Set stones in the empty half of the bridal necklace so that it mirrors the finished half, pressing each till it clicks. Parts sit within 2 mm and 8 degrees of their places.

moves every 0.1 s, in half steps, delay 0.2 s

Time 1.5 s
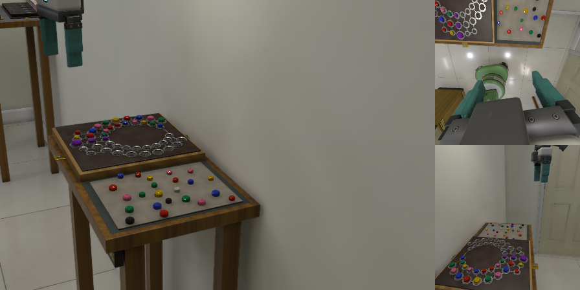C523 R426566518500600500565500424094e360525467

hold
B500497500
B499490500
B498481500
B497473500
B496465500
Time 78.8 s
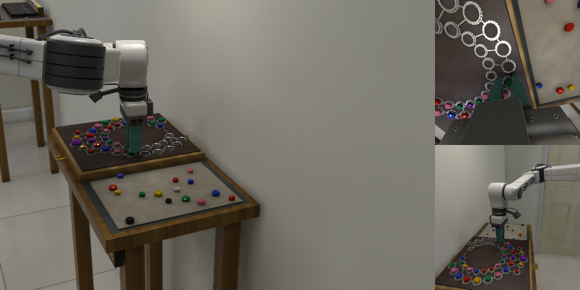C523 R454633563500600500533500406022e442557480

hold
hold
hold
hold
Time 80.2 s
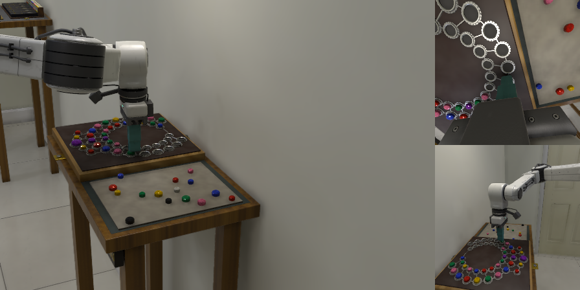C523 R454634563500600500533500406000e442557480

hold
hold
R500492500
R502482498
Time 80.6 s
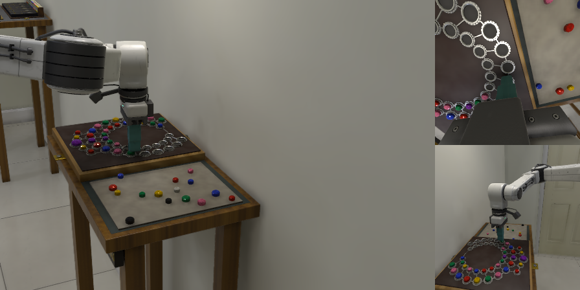C523 R454634563500600500533500406000e442557480

R516476487
R533478473500500500521
R555486456e489480472
R570494446
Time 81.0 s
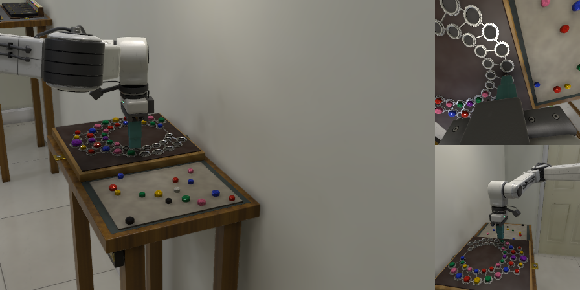C523 R456631561500600500533500406000e441555477

R576504439
R576512439
R570520442e491508480
R562526448
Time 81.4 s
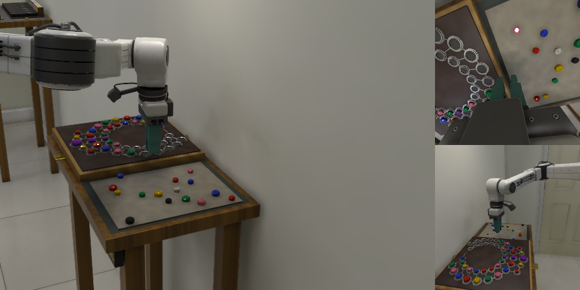C523 R468630552500600500533500406019e439554472

R545532465
R527534479
R512526492
R504516496
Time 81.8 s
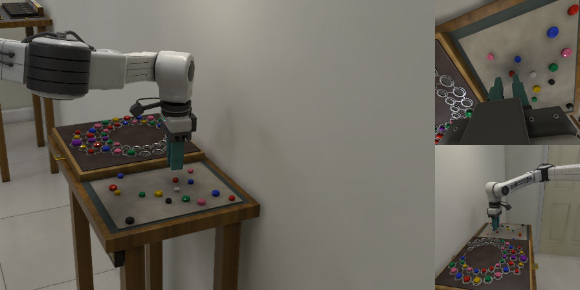C523 R481635541499600500533500406021e438557469

hold
hold
hold
R500506502
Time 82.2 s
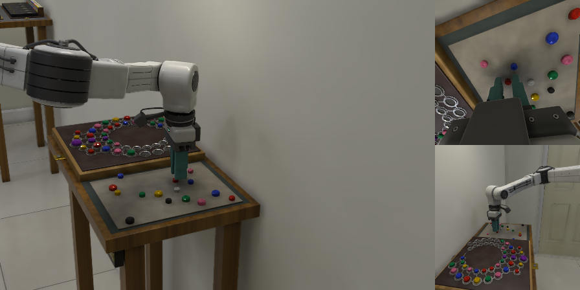C523 R483639540500600500533500406021e438559470

R500514502
R498514500
R498506500
R500502500
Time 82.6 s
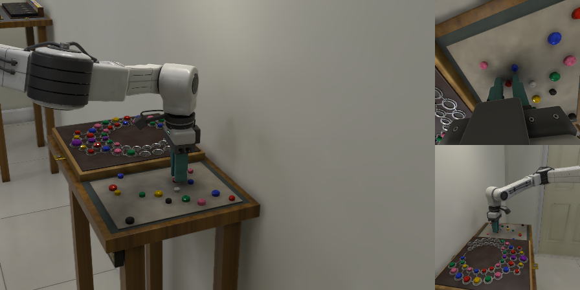C523 R483641540500600500533500406021e438560470

hold
R500500500500500500479
hold
hold
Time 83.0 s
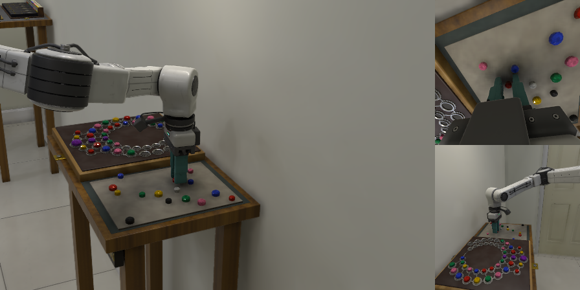C523 R483642540500600500533500406021e438561470

hold
hold
hold
R500492500
R500482500
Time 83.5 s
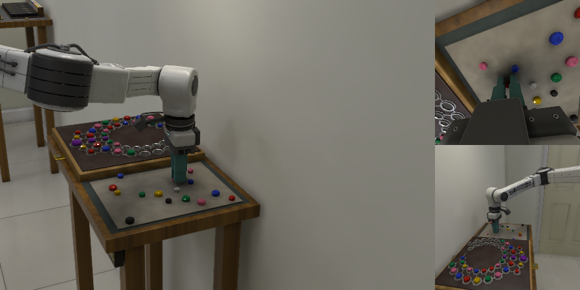C523 R483642540500600500533500406012e438561470

R494470504
R484462515e502470502
R467460531
R448464550
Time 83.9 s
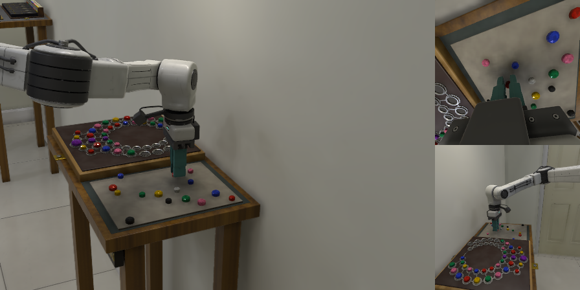C523 R482637541500600500533500406012e438559470

R434474562
R430480566e513488532
R430486566e513490534
R430492568e515494542
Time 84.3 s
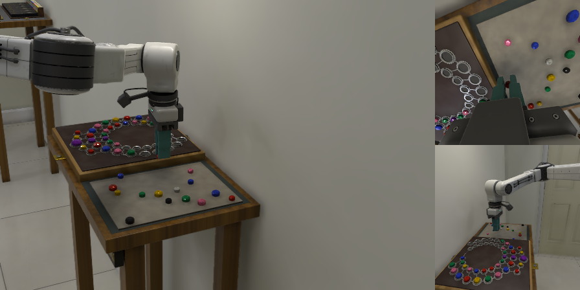C523 R471631552500600500533500406012e439555472

R432498566
R436500562
R446510550
R459512537
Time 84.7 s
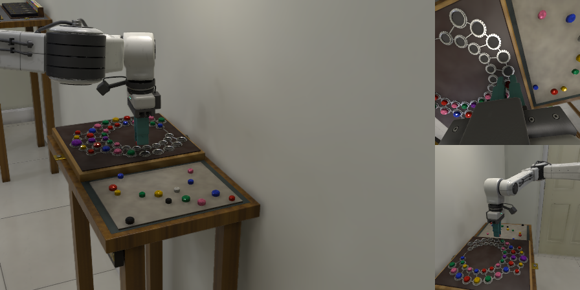C523 R457629565500600500533500406012e443553481

R475514523
R488514510
R498510502
hold
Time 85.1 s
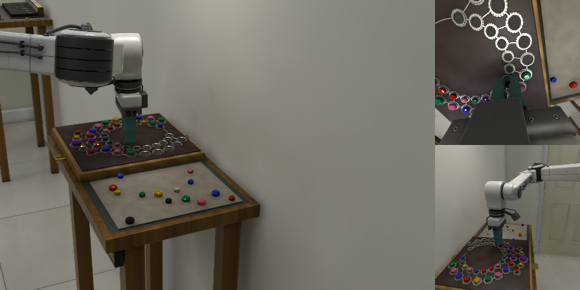C523 R449632572500600500533500406012e444556488

hold
R500500500
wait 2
R500504500
R500510500
R498516500e500506502
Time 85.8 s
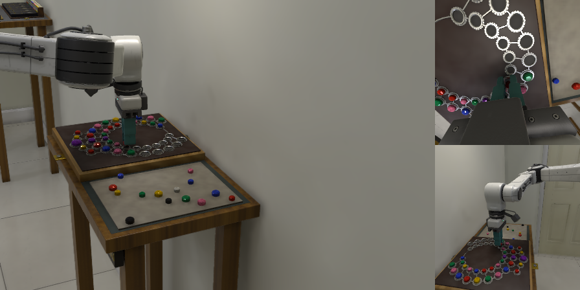C523 R449633572500600500533500406012e445557488

R498522500e500508502
R500526500e500512502
R500528500
R500518500
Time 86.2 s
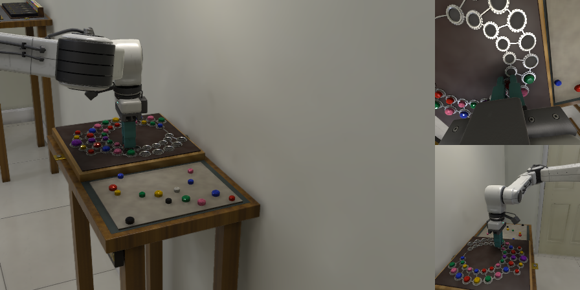C523 R449635573500600500533500406012e445558489

R498504500
R498500500
R500498500
hold
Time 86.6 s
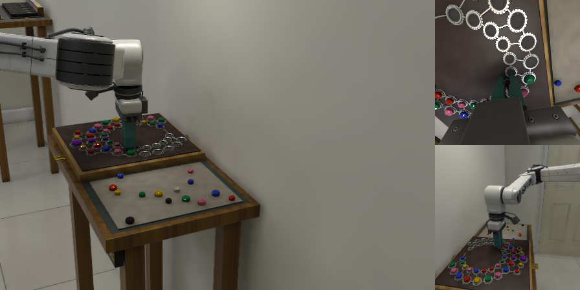C523 R449635573500600500533500406012e445558489

hold
hold
R500498500500500500510
R500498500500500500504
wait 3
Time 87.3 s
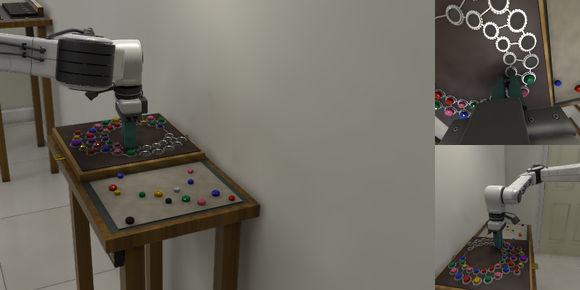C523 R449635573500600500533500406012e445558489

hold
R498498500
R498490500
R502480498
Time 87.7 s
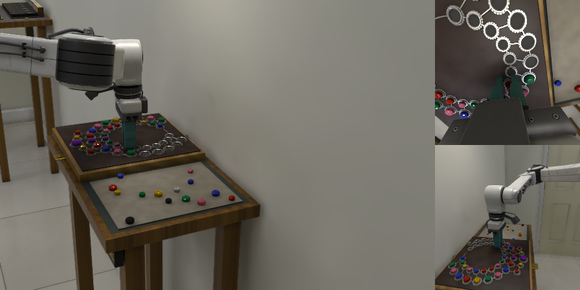C523 R449635573500600500533500406016e445558489

R518476485
R537480469500498498505e493480472
R558486452e491486460
R574492442500498500500e486490454
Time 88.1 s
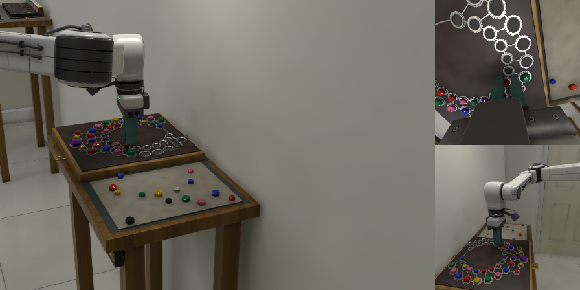C523 R451632571500600500533500406016e444557487

R580496437502498500500e487492460
R582498437
R582496435500498498500
R582500435500496498500
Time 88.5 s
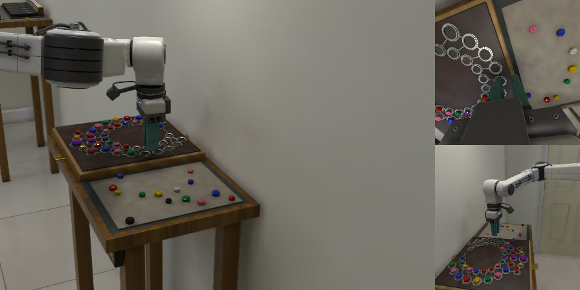C523 R467630559500600500535500406021e442554479

R582502435e491502478
R582504435500498498500e493502484
R582506435500498498500e496506490
R582508435500498498500e498510494
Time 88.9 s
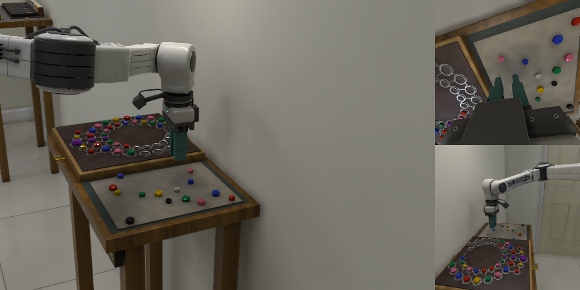C523 R484630545501600501537500407021e440555473

R582510435500498498500e500508502
R582510437500498498500
R576514439500498498500
R568518446500498498500
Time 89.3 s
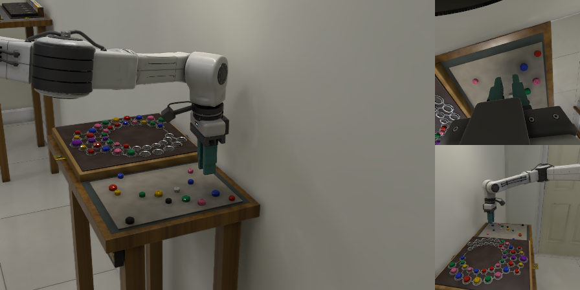C523 R502632532502600501538500408021e439556472

R551524460500498498500
R533524475
R516520487
R506514496e502502506
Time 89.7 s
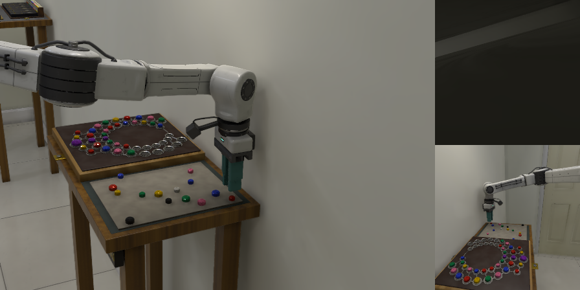C523 R514636522502600502540501408021e441561476

hold
R500500500500500498500
hold
hold
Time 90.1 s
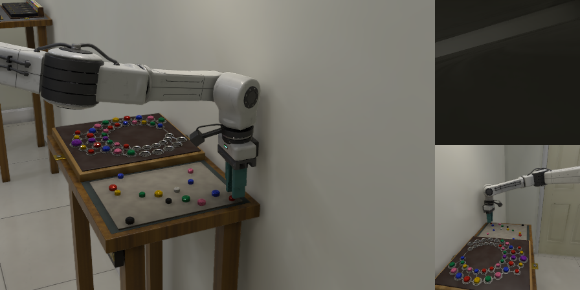C523 R516639521503600501540500408021e441563478

hold
R500506500
R500512500
R500514500
R500508500
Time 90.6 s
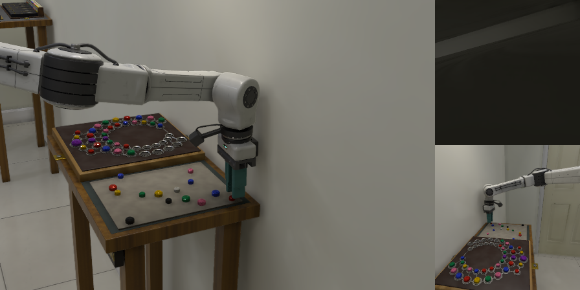C523 R516639521503600501540500408021e441563477

hold
hold
R498500500500500500479
hold
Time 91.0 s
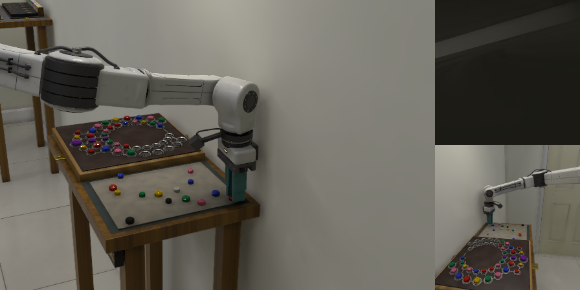C523 R516641521503600501540500408021e441564478

hold
hold
hold
hold
R500492500
